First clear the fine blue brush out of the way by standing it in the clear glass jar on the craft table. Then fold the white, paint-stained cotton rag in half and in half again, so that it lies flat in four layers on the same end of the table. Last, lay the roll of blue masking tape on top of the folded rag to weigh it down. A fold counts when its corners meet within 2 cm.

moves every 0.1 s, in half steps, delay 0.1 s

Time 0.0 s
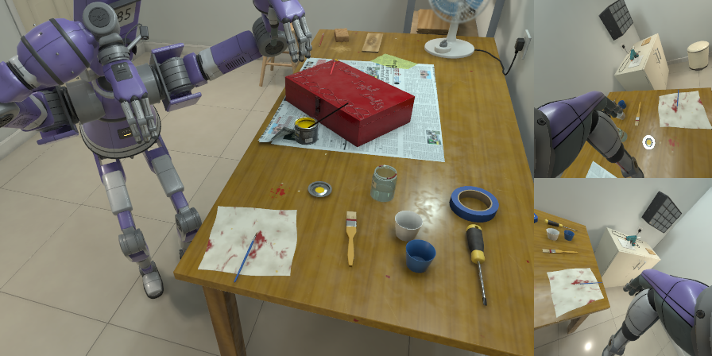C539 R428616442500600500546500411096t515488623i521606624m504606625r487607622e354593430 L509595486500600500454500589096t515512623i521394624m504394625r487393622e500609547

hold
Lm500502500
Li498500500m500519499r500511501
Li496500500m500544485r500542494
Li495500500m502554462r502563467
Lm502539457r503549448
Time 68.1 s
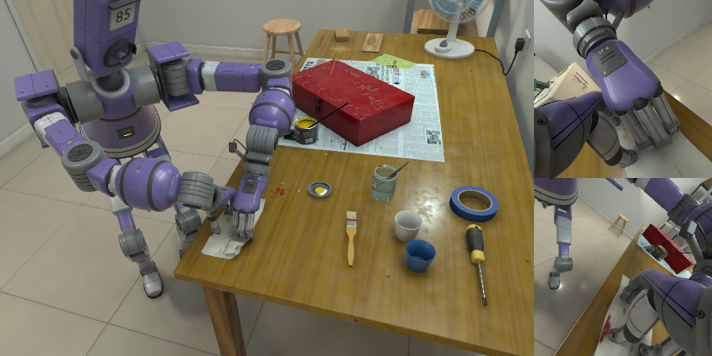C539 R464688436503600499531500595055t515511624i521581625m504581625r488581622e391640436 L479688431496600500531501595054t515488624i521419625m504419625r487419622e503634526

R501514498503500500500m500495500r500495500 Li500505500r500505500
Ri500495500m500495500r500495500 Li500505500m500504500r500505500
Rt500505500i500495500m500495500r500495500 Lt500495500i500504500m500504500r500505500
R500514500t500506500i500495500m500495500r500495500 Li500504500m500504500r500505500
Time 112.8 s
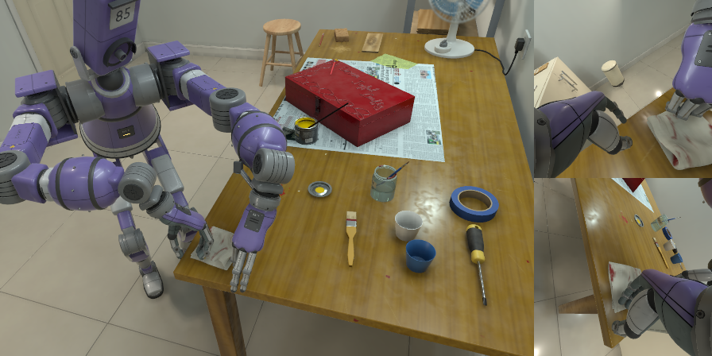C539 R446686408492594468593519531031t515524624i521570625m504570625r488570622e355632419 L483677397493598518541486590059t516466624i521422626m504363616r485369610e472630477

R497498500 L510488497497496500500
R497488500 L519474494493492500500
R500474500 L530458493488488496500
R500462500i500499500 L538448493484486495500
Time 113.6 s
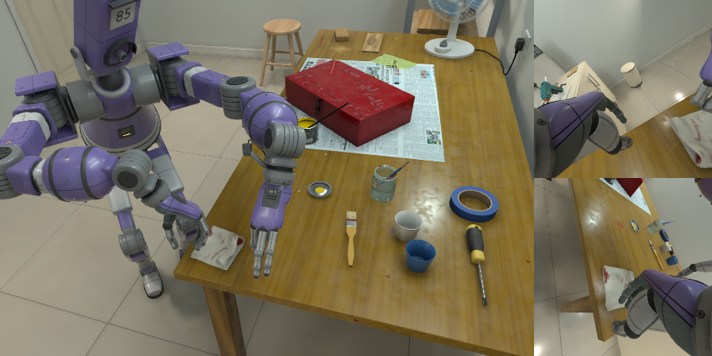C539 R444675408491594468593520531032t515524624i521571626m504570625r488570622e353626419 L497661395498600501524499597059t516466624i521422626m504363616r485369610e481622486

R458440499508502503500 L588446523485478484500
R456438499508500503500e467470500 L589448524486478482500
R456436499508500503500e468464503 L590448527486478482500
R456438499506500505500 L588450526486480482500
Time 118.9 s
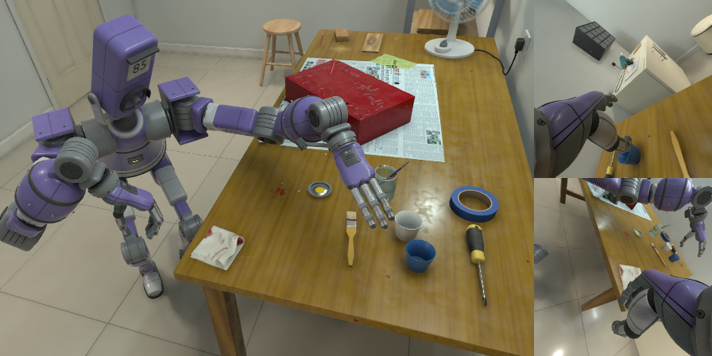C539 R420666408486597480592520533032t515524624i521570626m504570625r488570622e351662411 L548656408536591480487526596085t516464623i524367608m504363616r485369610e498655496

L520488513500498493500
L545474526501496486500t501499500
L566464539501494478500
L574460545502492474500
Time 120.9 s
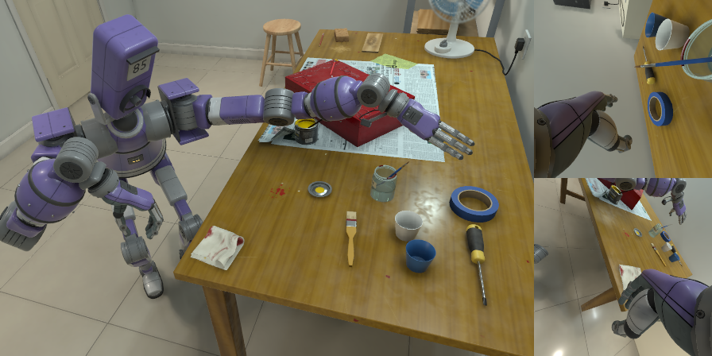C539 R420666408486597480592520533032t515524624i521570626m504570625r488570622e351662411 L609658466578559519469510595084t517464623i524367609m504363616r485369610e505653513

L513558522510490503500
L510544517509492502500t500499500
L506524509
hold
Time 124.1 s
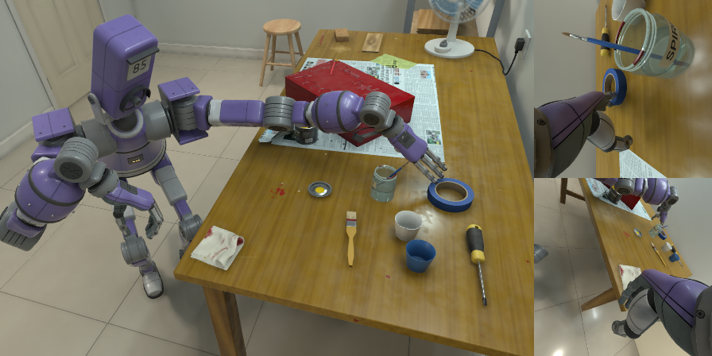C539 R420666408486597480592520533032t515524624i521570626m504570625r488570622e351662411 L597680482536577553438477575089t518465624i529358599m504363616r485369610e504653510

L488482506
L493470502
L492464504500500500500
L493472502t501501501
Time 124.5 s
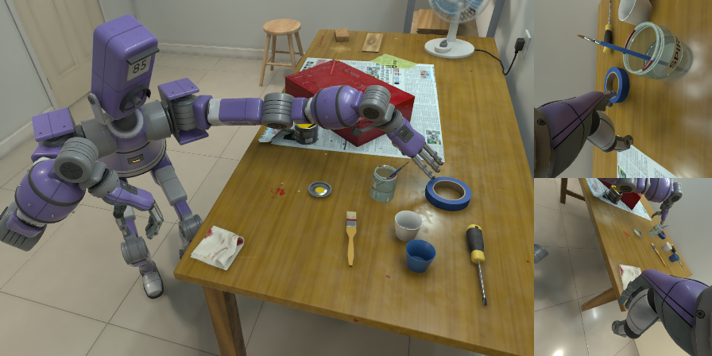C539 R420666408486597480592520533032t515524624i521570626m504570625r488570622e351662411 L594675483533577554436476573089t518465624i530358599m504363616r485369610e503650509

hold
L500498500
Lt499501501
Lt499503501
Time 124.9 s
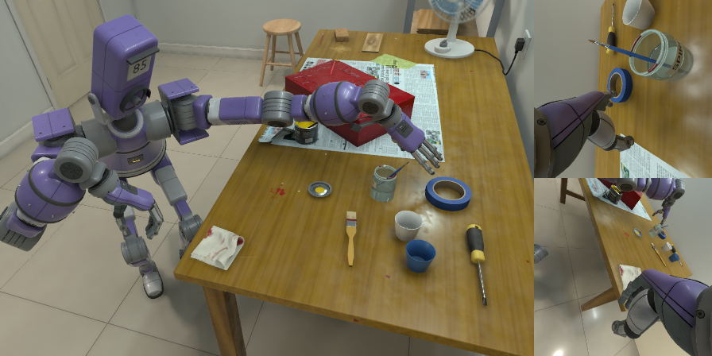C539 R420666408486597480592520533032t515524624i521570626m504570625r488570622e351662411 L594673484533577554436476573091t519467625i530358599m504363616r485369610e503650510

Lt499504501
L500502493493498500500t496518499i494524520m500535509r503529512
L501502478480494503500t497524499i491547527m500541509r503535512
L500502467468490506500i492542521m500532505r502528507
L496500462462488507500t499509499i496526506m500512500r500514501
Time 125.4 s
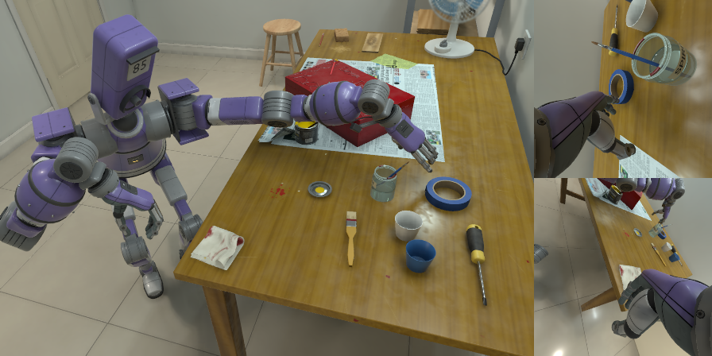C539 R420666409486597480592520533032t515524624i521570626m504570625r488570622e351662411 L594674481530582548434481573076t515487625i523393623m504399625r488399621e502647507

L499502464462488504500i499514501m500510500r500512500
L501504466462488504500t500499499i500512500m500512500r500512500
L501506466463488502500t500494499i500513500m500512500r500512500
L505504466462488501500t500490500i500512500m500512500r500512500
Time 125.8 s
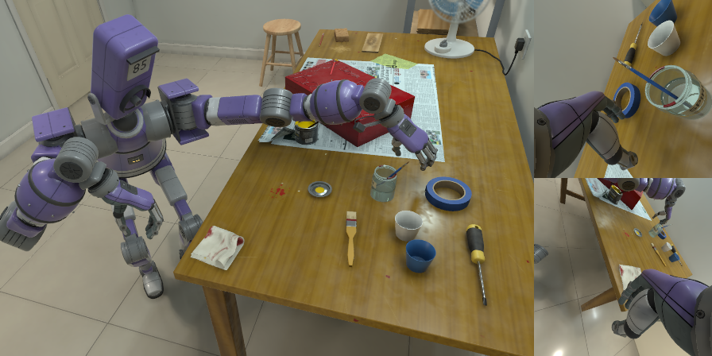C539 R420666408486597480592520533032t515524624i521570626m504570625r488570622e351662411 L593674472524593527428498570061t515490624i521415625m504414625r488415622e503650509

L514504468463488500500t500499500i500501500m500501500r500505500
L522502471464488495500t501487498i500506499m500504499r500504500
L524502471465488494500t500498500i500504500m500504500r500503500
L528504473463488492500t500497500
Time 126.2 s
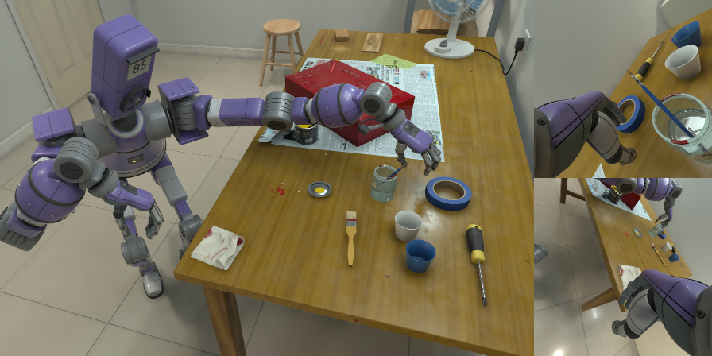C539 R420666408486597480592520533032t515524624i521570626m504570625r488570622e351662411 L596675465524597503423517561042t515479624i521424625m504421625r488424622e504654511

L526502472465488494500m500504501
L525504476466488495500t501488498i500507499m500503499
L520502480474490495500t500500501i500501500m500502500
L511502488485494496500t500503501
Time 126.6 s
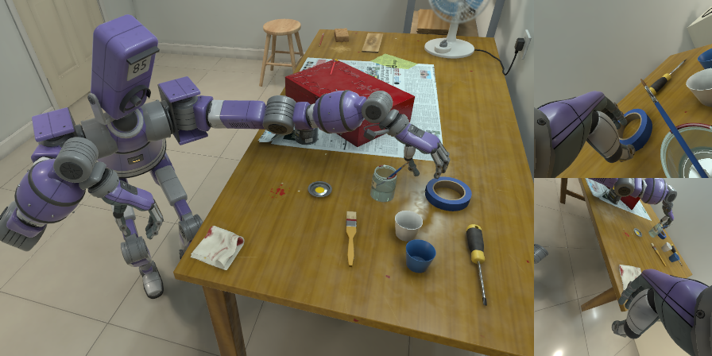C539 R420666408486597480592520533032t515524624i521570626m504570625r488570622e351662411 L602676459528594482419533548031t516474623i521430625m504427625r488426622e504657511

L504500495
hold
Li500499500
hold
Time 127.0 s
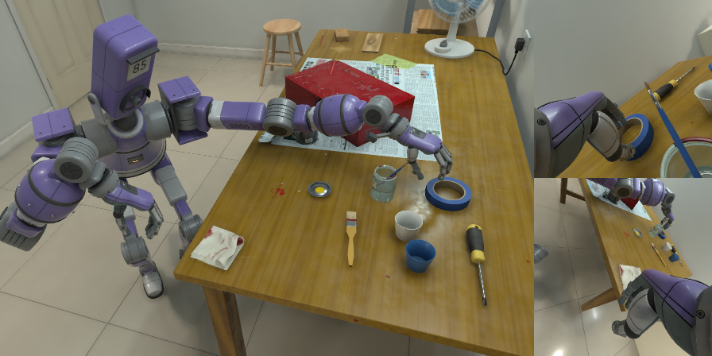C539 R420666408486597480592520533032t515524624i521570626m504570625r488570622e351662411 L603676458530593479418536545038t515480625i521427625m504427625r488426622e504658511

Le502494507
L500500500
Le503490510
hold
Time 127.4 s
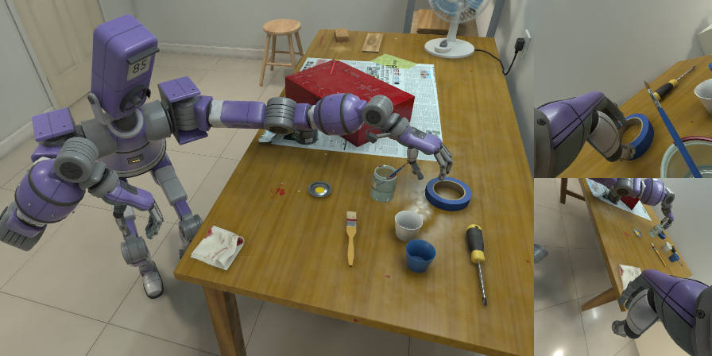C539 R420666408486597480592520533032t515524624i521570626m504570625r488570622e351662411 L603676458530593479419536545038t515480625i521427625m504427625r488426622e505657512

Le503488510
hold
Le502490507
hold
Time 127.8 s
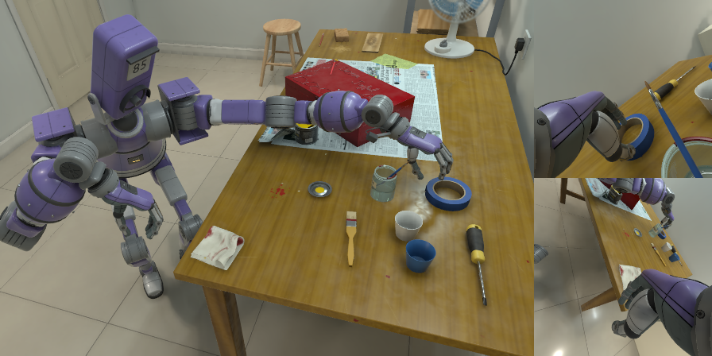C539 R420666409486597480592520533032t515524624i521570626m504570625r488570622e351662411 L603676458530593479418536545038t515480625i521427625m504427625r488426622e505655514

Le502484507
hold
hold
Le502490501
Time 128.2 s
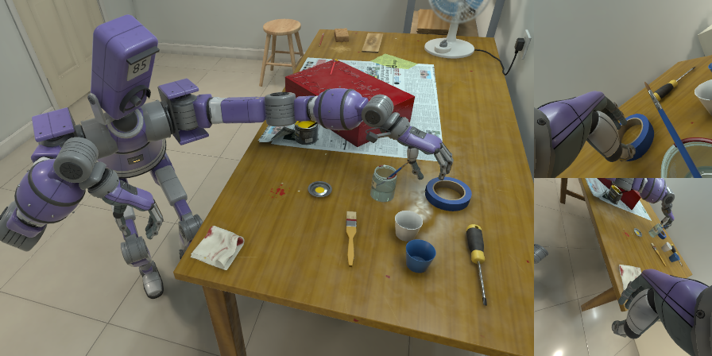C539 R420666409486597480592520533032t515524624i521570626m504570625r488570622e351662411 L603676458530593479418536545038t515480625i521427625m504427625r488426622e505653515

hold
Le502486501
hold
hold
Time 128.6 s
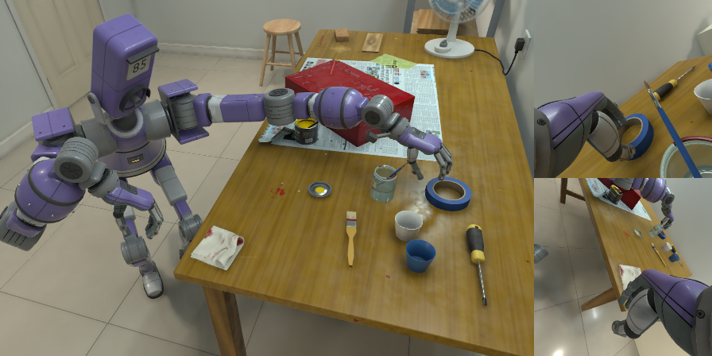C539 R420666408486597480592520533032t515524624i521570626m504570625r488570622e351662411 L603676458530593479418536545038t515480625i521427625m504427625r488426622e505651515

hold
L500502500
L501514498
L503528500
L504538498
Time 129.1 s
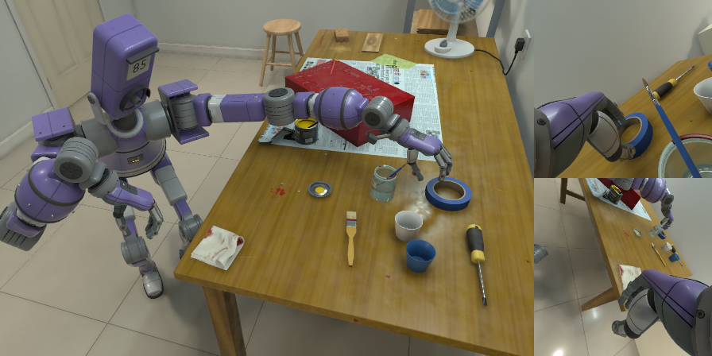C539 R420666408486597480592520533032t515524624i521570626m504570625r488570622e351662411 L603678457530593479418536545038t515480625i521427625m504427625r488426622e505652515

L504538501
L503532500
L503524500
L501514498
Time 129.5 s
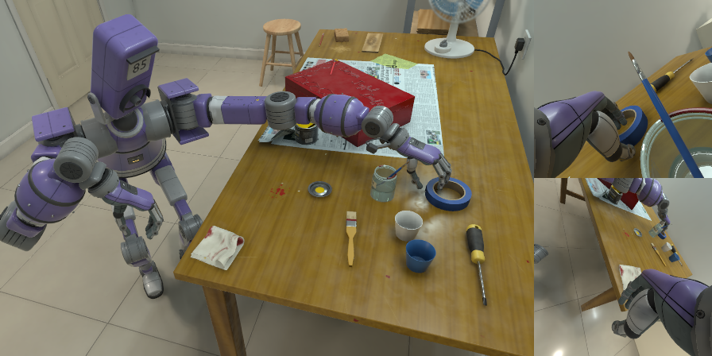C539 R420666408486597480592520533032t515524624i521570626m504570625r488570622e351662411 L604685457530593479418536545038t515480625i521427625m504427625r488426622e505655515

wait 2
Lt500497500i500503500m500503500r500503500
Lt500495500i500505500m500505500r500505500
Li500505500m500505500r500505500
L500502500t500496500i500505500m500505500r500500499
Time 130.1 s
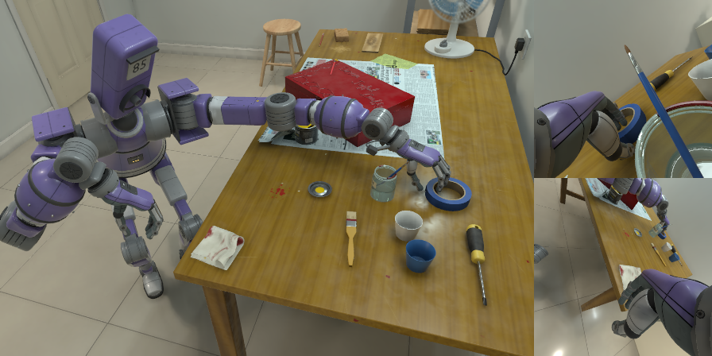C539 R420666408486597480592520533032t515524624i521570626m504570625r488570622e351662411 L604686457530593479418536545030t515476624i521430625m504431625r488429622e505655515

Lt500496500i500505500m500505500r500498500
Lt500496500i500505500m500505500r500498500
Lt500496500i500505500m500505500
Lt499495500i500505500m500505500
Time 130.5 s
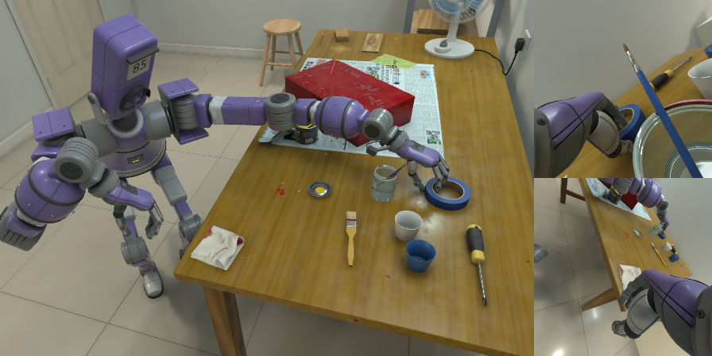C539 R420666408486597480592520533032t515524624i521570626m504570625r488570622e351662411 L603686457530593479418536545020t516472625i521436626m504437625r488428622e505656515

Lt499501500i500501500m500505500
Lt500493498i500505499m500502499r500501500
Lt502478493i500512496m500505497r500503499
Lt504465485i499519492m500509495r500505499
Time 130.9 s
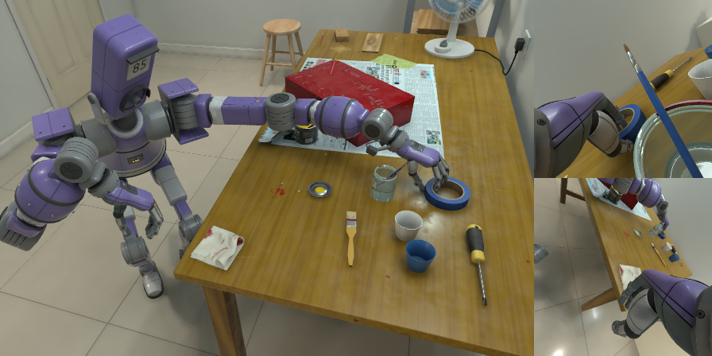C539 R420666408486597480592520533032t515524624i521570626m504570625r488570622e351662411 L604686457530593479418536545017t515471625i521438626m504440626r488429622e505656515

Lt504463483i499521491m501511495r500505499
Li499522491m501512495
Lt503467485i499520492m501510495
Lt502474490i499515494m500508496r500503500
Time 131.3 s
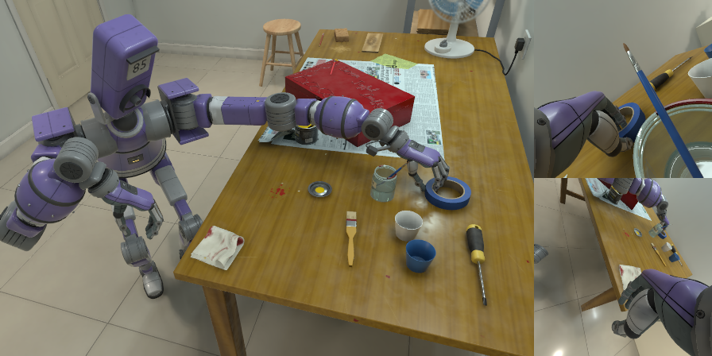C539 R420666408486597480592520533032t515524624i521570626m504570625r488570622e351662411 L603686457530593479418536545014t516468624i521439625m505440625r488430621e505656515

hold
L500498500i501516494m500508497
L500488500r500503499
L499478502
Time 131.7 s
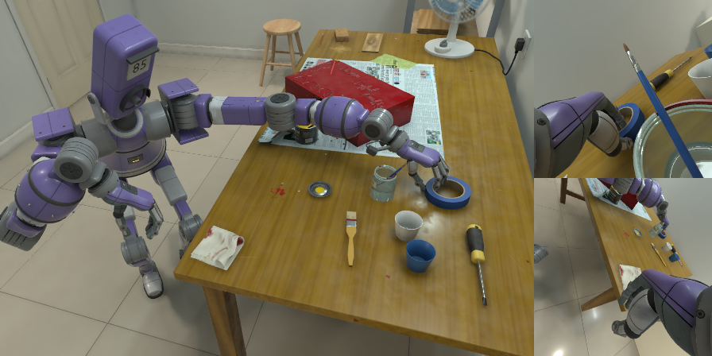C539 R420666408486597480592520533032t515524624i521570626m504570625r488570622e351662411 L603686457529593479418536545014t516469624i521439625m504440625r488431621e505655515

L497466500
L496460502
L494458501t501470487i499518493m500508496
L494462501t502467485i499520492m500509496r500503499
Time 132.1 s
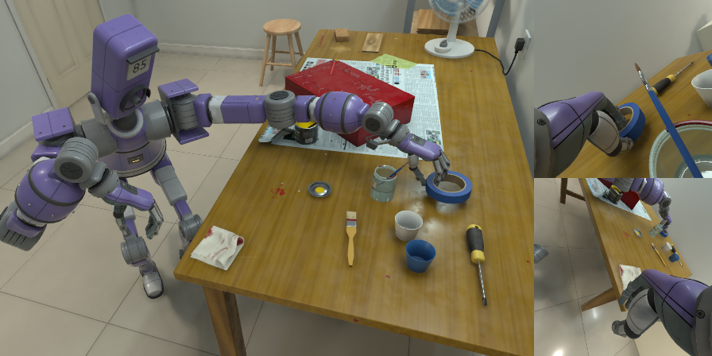C539 R420666408486597480592520533032t515524624i521570626m504570625r488570622e351662411 L603679458530593479418536545014t516469624i521439625m504440625r488432621e505652516

L497474500t502464483i499522491m500511495r500504499
hold
hold
Li498521491m501510495
